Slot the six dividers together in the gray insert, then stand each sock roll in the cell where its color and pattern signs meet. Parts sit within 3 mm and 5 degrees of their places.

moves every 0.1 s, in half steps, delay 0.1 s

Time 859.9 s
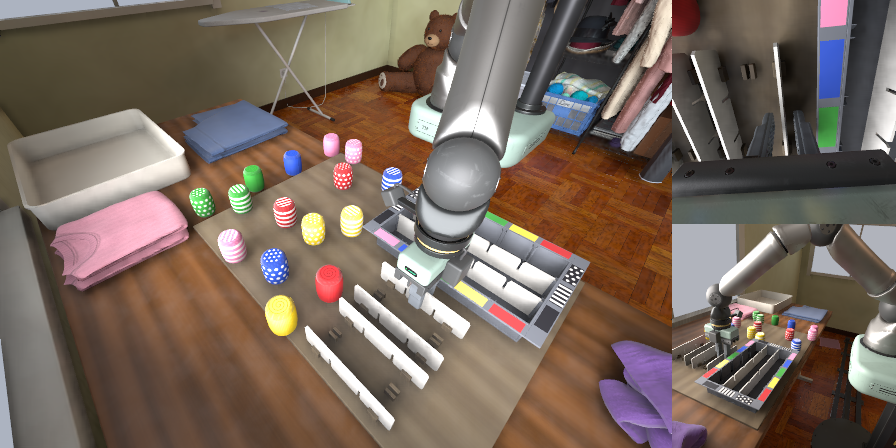C543 R533606315500600500574500568022e561493382

hold
hold
hold
hold
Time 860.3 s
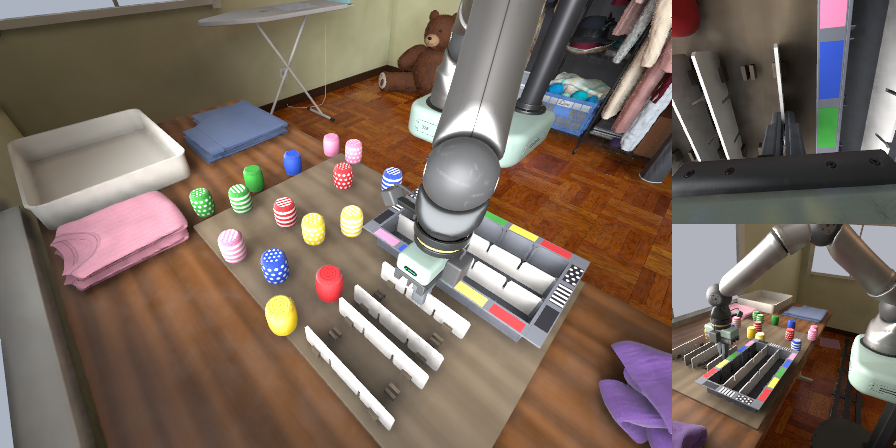C543 R533606315500600500574500568002e561493382

R502496499
R502476499
R500452500
R503422501500496500500
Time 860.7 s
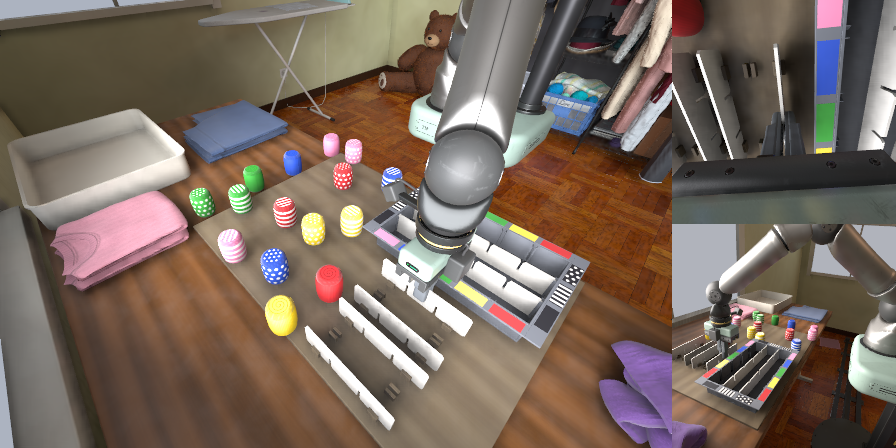C543 R533603315500600500574500568002e561492383

R509406501500490500500
R527428505500468500500
R547462510501446502500
R554486514503438501500
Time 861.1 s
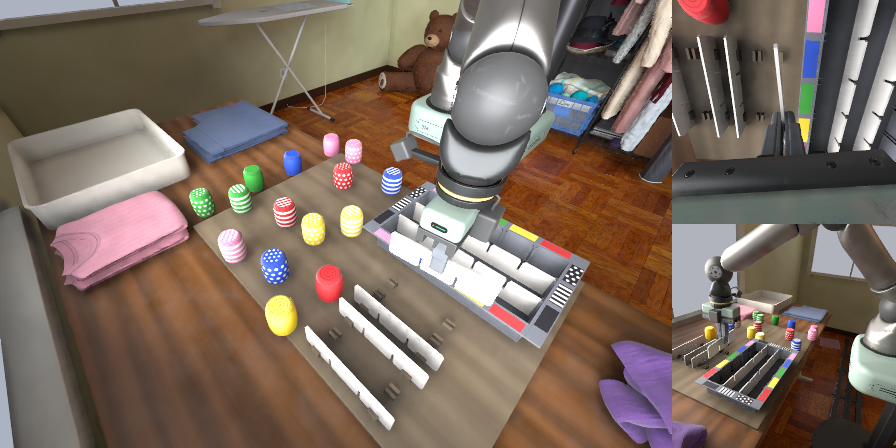C543 R538586316500600499560501580002e564483389

R556496513502436499500
R556502511499436498500
R556500511500436500500
R556498511500438500500
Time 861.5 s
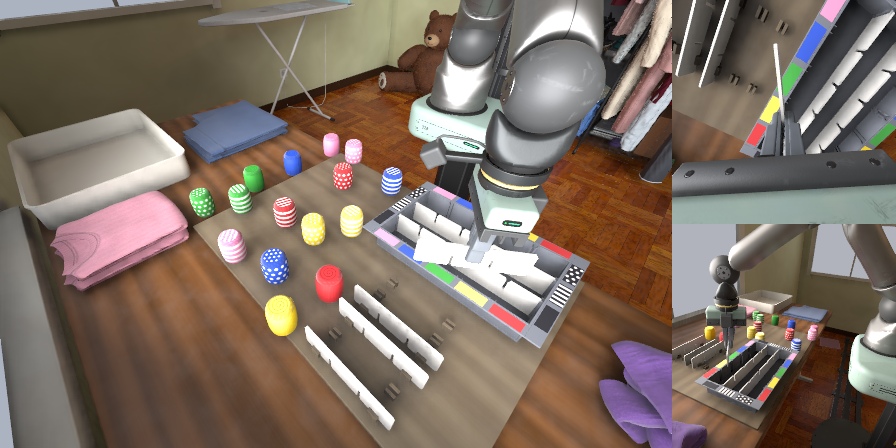C543 R550586319500600500515500599002e566478393

R556500511500438500500
R554502514502436499500
R556502513502436499500e497494510
R553508510499438498500
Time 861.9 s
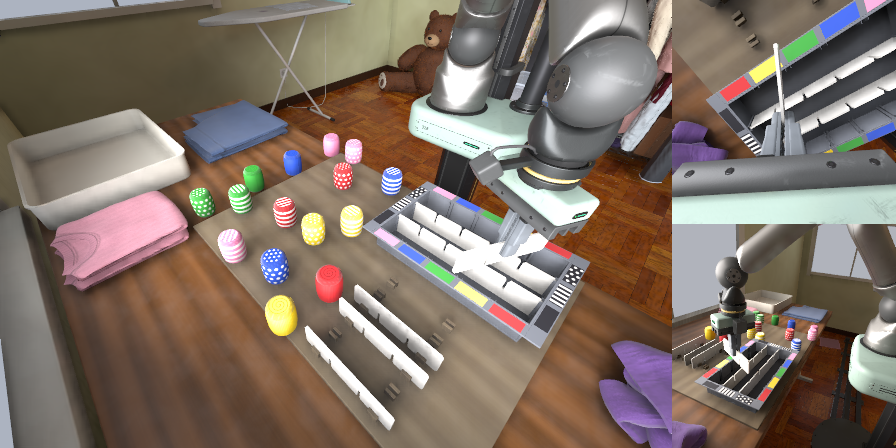C543 R563585322500600500466500594002e568476396

R549518509499444498500
R535528508500460500500
R521532505500478500500
R509520501500490500500
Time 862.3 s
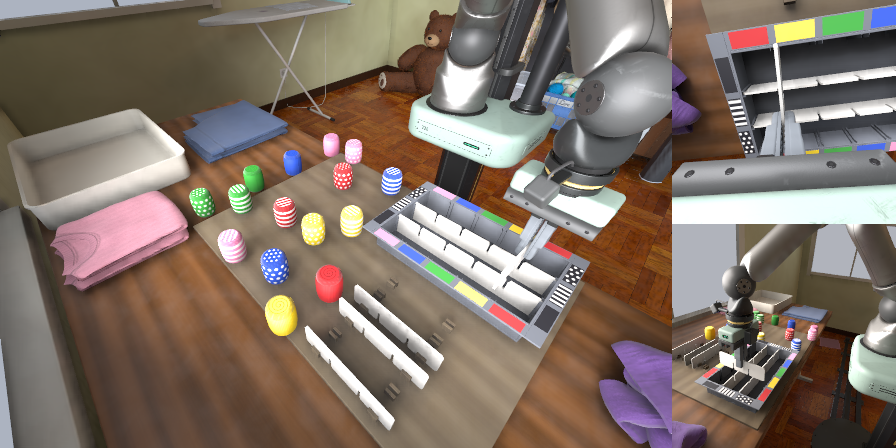C543 R572590323500600500434500575002e568476396

R503506501
hold
hold
R499516498
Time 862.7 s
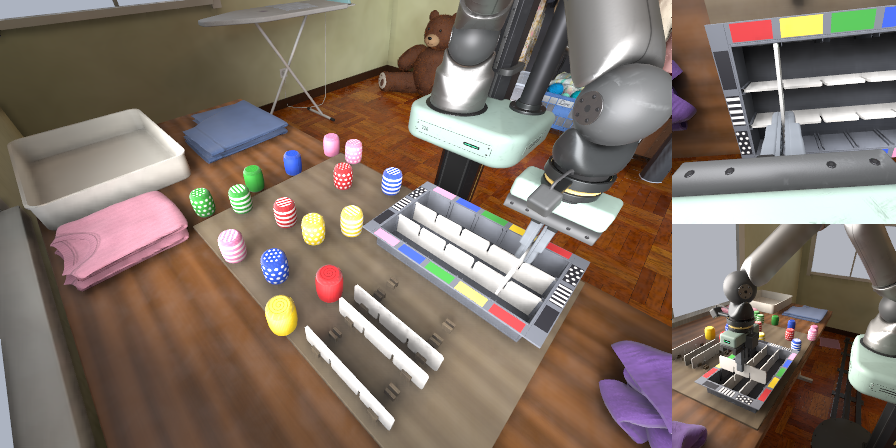C543 R573592324500600500432500574002e568477395

R499530498
R499538498
R500538500
R500538500
